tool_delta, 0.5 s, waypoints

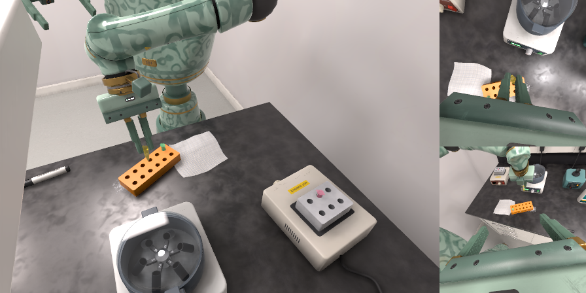R -365 206 673, 61 62 -50, -62 -2 -78, 110. L -168 385 410, 16 94 -30, -88 -1 -48, 12. Camera 540, -1 69 72, 100 2 0

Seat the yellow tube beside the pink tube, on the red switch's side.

R500500500500500500500 L630365536501500500496
